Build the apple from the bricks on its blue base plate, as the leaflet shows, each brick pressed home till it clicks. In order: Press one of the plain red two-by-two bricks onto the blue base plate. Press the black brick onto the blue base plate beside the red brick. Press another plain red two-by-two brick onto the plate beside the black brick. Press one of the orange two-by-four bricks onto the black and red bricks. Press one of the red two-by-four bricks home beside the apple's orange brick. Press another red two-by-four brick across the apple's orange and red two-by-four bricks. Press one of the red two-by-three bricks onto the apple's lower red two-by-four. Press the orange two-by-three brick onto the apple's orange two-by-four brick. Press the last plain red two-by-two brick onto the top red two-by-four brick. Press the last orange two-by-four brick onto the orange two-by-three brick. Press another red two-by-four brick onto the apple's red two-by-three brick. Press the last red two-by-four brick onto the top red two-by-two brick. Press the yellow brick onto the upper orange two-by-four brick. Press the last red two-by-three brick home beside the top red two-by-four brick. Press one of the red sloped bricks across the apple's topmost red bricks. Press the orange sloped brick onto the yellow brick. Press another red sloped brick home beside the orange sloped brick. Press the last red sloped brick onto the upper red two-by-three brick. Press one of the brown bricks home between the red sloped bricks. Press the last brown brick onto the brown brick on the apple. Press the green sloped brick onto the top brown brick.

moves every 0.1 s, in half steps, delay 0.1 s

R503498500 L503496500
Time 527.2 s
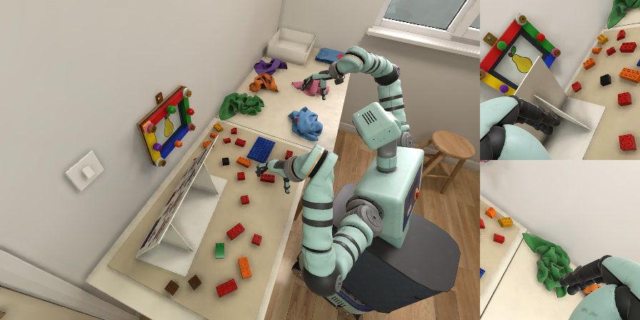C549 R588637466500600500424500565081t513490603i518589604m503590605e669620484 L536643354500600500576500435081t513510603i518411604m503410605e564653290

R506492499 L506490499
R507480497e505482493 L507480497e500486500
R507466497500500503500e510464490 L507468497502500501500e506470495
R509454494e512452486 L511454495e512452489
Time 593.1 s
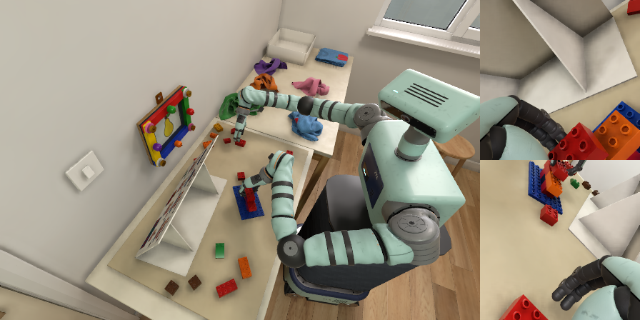C549 R514701461500600500463500407042t512512604i517566605m504566605e592663481 L523697378498600500597501525026t512480604i517441605m504441605e551666310

L504504498
L502504497
L502506497
hold
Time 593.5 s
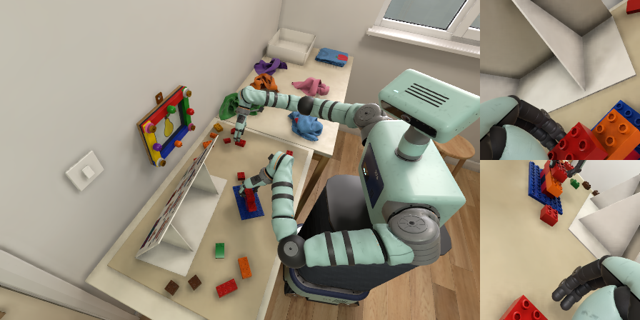C549 R514701461500600500463500407042t512512604i517566605m504566605e592663481 L523698378498600500597502525026t512480604i517441605m504441605e552667310

hold
L502512497t503472490i500517495m500510497
L502516497t503471489i500518494
R501496498 L502520497t503470488
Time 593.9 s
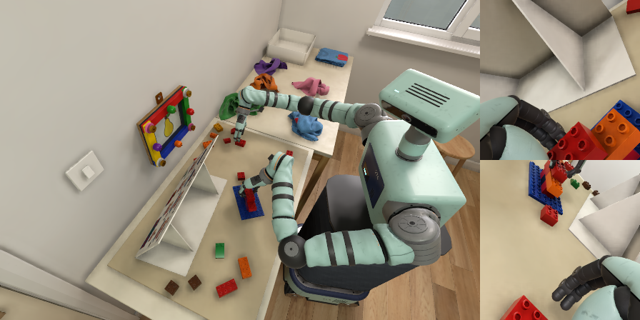C549 R514701461500600500463500407042t512512604i517566605m504566605e592663481 L523698378498600501597502525026t512480604i518442605m504441604e552667310

L502522497t504471489i499519494
L502520497
hold
hold
R500508497 L502510497t502485496i500510498m500505499
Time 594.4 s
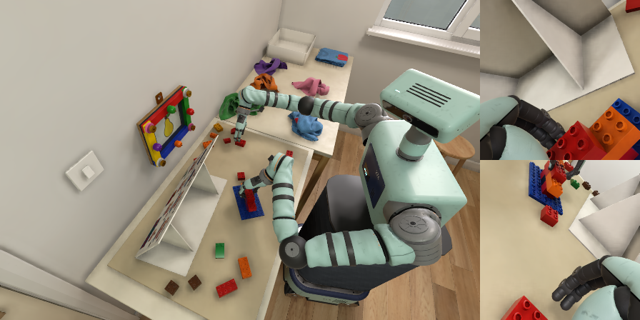C549 R514701461500600500463500407042t512512604i517566605m504566605e592663480 L523699378498600501597502525025t512479604i518442605m503441604e552668310

R498520496 L502502497t500499500i500501500m500501500
R500526497 L502502497t500501500i500499500m500499500
R501524498502500501500 L504500498t500501500i500498500m500498500
R502516497 L504494498t500501500i500498500m500498500
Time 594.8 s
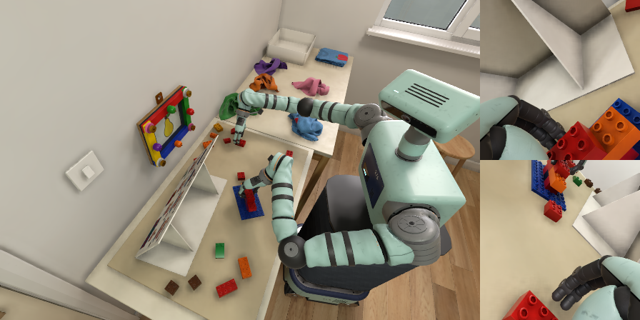C549 R514705461500600500463500407042t512512604i517566605m504566605e592665479 L523699378498600500597501525029t512482604i518441605m503440605e552668310

R504510498t500503500i500498500m500498500 L504488498t500502500i500497500m500497500
R504504498t500509500i500492500m500492500 L504470498t500507500i500494500m500494500
R502502497t500512500i500489500m500489500 L502452494t500506500m500496500e484464498
R502498497t500508501i500492501m500492501 L501452478t501504500i500497500e479444478
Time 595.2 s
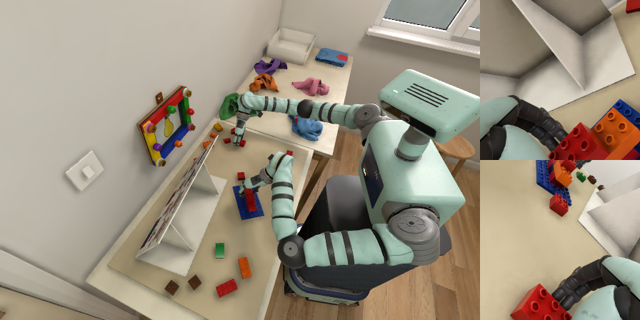C549 R514709461500600500463500407037t512514604i517564605m504564605e593667479 L523697378498600500597502525034t512484604i518437605m503437605e551666310

R502492497t501505499i500498500m500501500 L500464456m500499500e481440455
R503478485500504500500t502513496i500494498m500499498 L497478427501498498500
R507462466500510500500t502521493i500489496m500496497 L496492404
R511458439500516500500t502519494m500494498 L496500394
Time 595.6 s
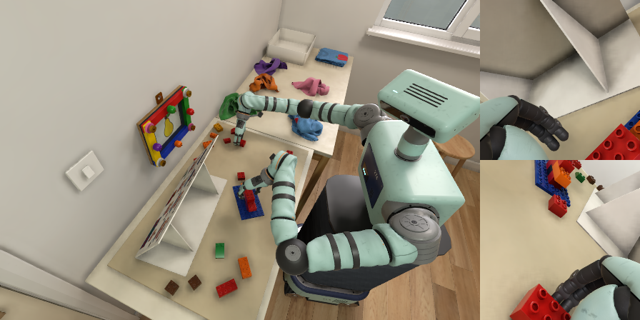C549 R514707460500600500461500408028t513519604i517560605m504561605e593667480 L522689369498600501597501526041t513488604i518434605m503434605e548655300

R514462414500522500500t501519494i500485496m500492498 L497506393498500499500
R514464404500526500500 L496512394e543520408
R514468400500528500500m500492498 L495514396e552520409
R514470400497528500500i499486496 L495518396e557516416
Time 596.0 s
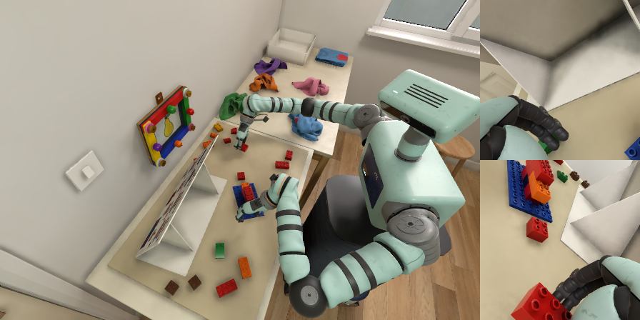C549 R516699443500600501447501415026t513521604i518559605m504560605e596666482 L521691346499600501597501526041t513488604i518434605m503434605e555657277

R514470400497528500500 L495522399498498499500e564516420
R514474400498528499500 L496528402e565510428
R516476401500528500500 L495528406
R517478399499528502500 L497524424
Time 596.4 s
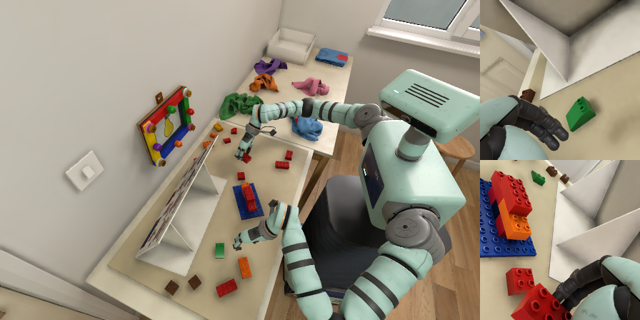C549 R519693421500600501430501429026t512520604i518559605m504560605e592666479 L520696323500600501597500526042t513488604i518434605m503434605e569659259

R515480398497528500500e454506451 L498516447
R514484400498530499500e449506440 L500506473
R514486400498530499500e450502433
R516488401499528502500e450498425
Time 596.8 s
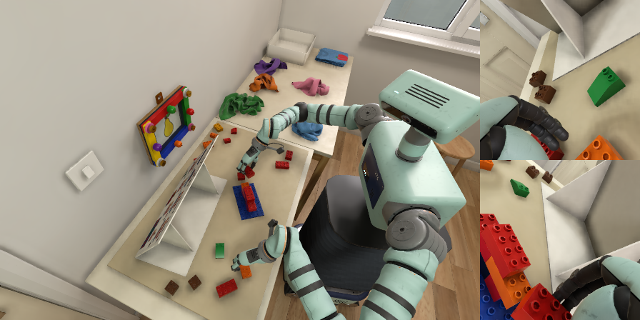C549 R522690398500600501416501446026t512520604i517559605m504560605e582666469 L519701310500600500596500526042t513488604i518434605m503434605e578657250

R517490399499528502500e453498418 L503498502
R516494401500528500500
R514498407500526500500
R513506433497520500500
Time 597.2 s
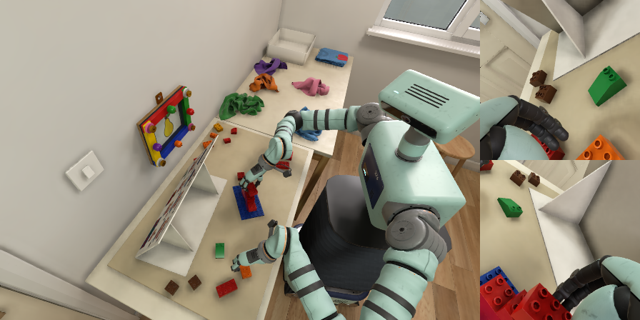C549 R525688376500600501406501465026t512520604i517559605m504560605e572665451 L519701310500600500596500526042t513488604i518434605m503434605e578657250

R509514460497512500500
R506510485500506500500
R504502498
hold
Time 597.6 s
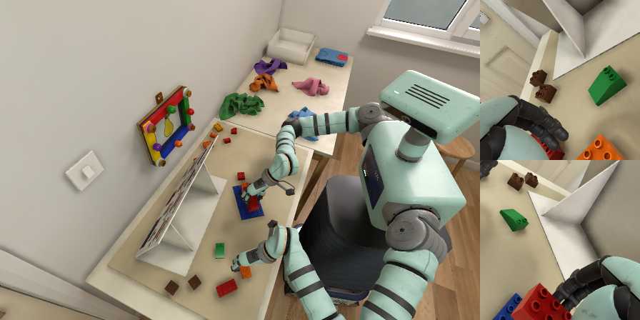C549 R526691365500600501403500475026t512520604i517559605m504560605e569665441 L519701310500600500596500526042t513488604i518434605m503434605e578657250

hold
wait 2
R502496504
R503496507 L502496504
hold
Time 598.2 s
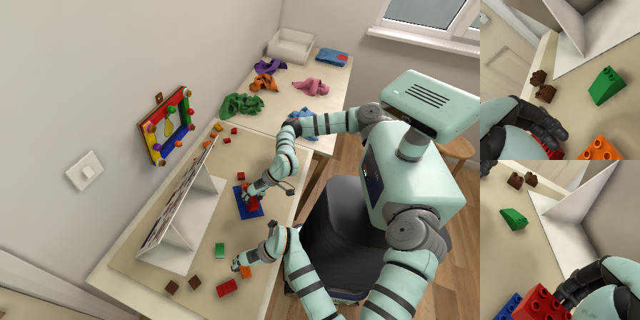C549 R526691365500600501403500475026t512520604i517559605m504560605e569665441 L519701310500600500596500526042t513488604i518434605m503434605e578657250

hold
hold
R503504500496500502500
R504512501493502503500
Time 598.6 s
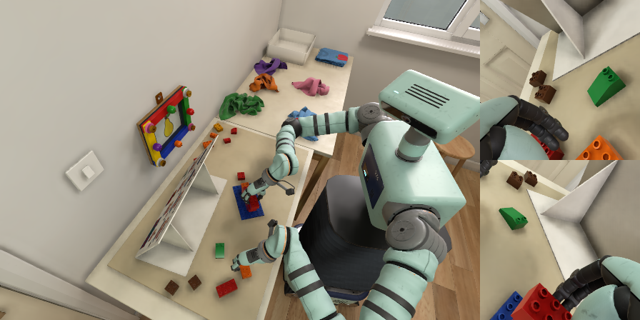C549 R526691365500600500403500475026t512520604i517559605m504560605e569665441 L519701311500600500596500526042t513488604i518434605m503434605e577657251

R503518502494502501500
R503520502
R502516504
R500512503
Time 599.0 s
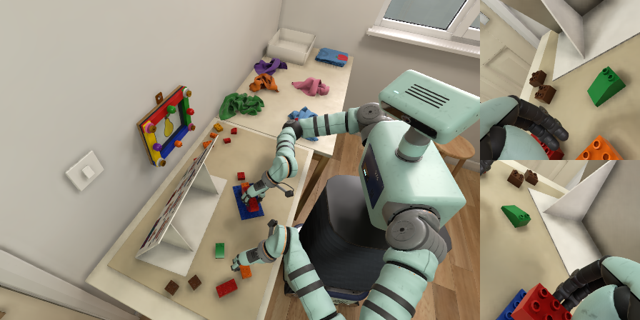C549 R527696366500600497403499476026t512520604i517559605m504560605e571669442 L519701311500600500596500526042t513488604i518434605m503434605e577657251

R502510501
R503510502
R503512502
R503514502 L500498503
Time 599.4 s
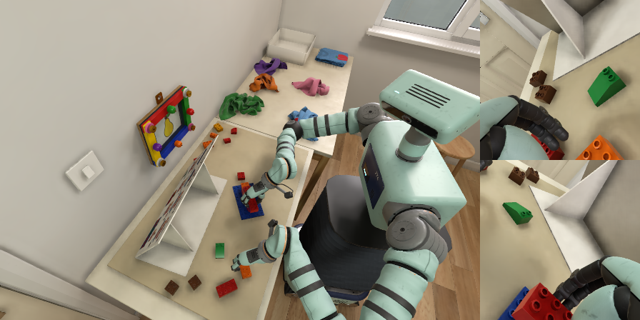C549 R526697366499600497403498476026t512521604i517559605m503560605e571670443 L519701311500600500596500526042t513488604i518434605m503434605e577657251

R502512501
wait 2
R503506502t502515497i500490498m500495499
R503504502t501505499i500497499m500498499
R503502502t500499500i500501500m500501500
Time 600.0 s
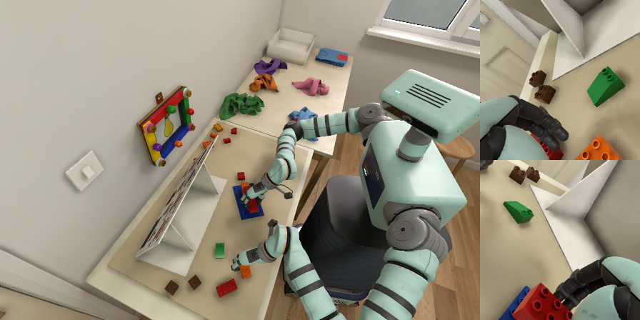C549 R526698366499600497403498476026t512521604i517559605m503560605e572671443 L519701311500600500596500526042t513488604i518434605m503434605e577658251

R503500502t500499500i500501500m500501500
R503496502t500498500i500501500m500502500
R503488502t500498500i500502500m500502500
R502470501t500495500i500505500m500505500
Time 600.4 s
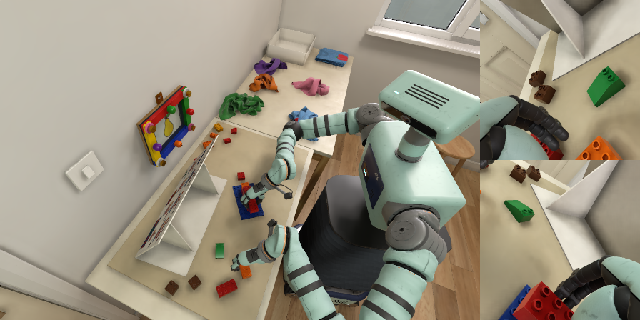C549 R526699366500600497403499476030t512518604i518561605m503561605e572671443 L519701311500600500596500526042t513488604i518434605m503434605e577658251

R500452503500502500500t500495500m500504500
R491456520498508499500
R477468543496518499500
R465482563493528500500t501499501m500500501
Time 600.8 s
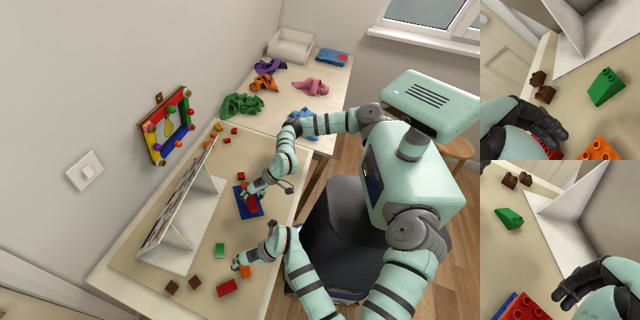C549 R526692366500600497403499477039t512514604i518565605m503566605e570667443 L519701311500600500596500526042t513488604i518434605m503434605e577658251

R459490576493532500500m500500501
R456494579493534500500
R455496581493536500500
R455498581492536501500
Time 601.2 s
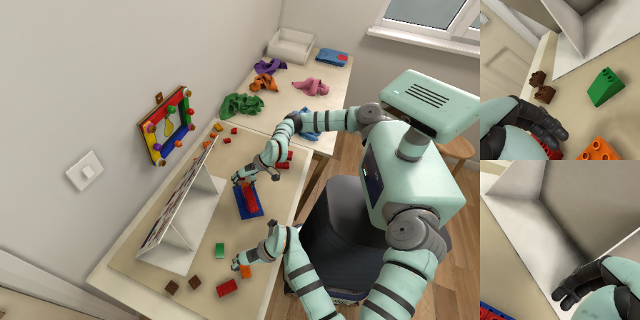C549 R517689381499600492400499499041t513513605i518566605m503566605e572666451 L519701311500600500596500526042t513488604i518434605m503434605e577658251

R456500579492536501500
R456502579493536503500
R457504582493536503500
R458506580492536504500
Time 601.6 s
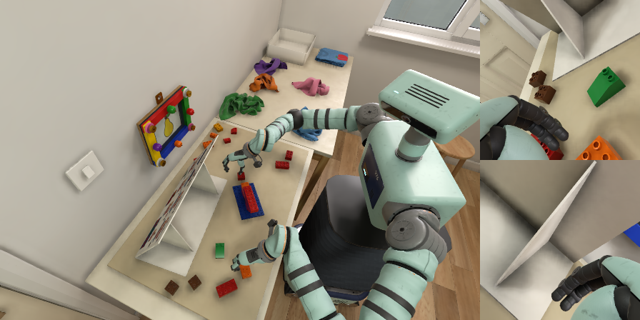C549 R506689400495599485404500529041t513513605i518566605m503566606e575665457 L519701311500600500596500526042t513488604i518434605m503434605e577658251

R456506579494536505500
R456508579494536505500
R456510579494536505500
R456512579494536505500
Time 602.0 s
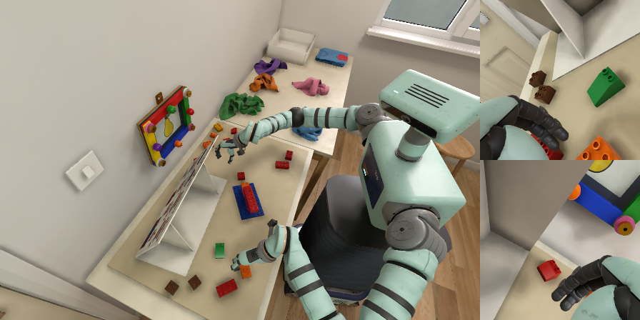C549 R495691418488598482416500555041t513513605i518566605m503566606e576665461 L519701311500600500596500526042t513488604i518434605m503434605e577658251

R457514578495536507500
R457516578495534507500
R457516578495534507500e486486488
R457518575497536508500e483482483
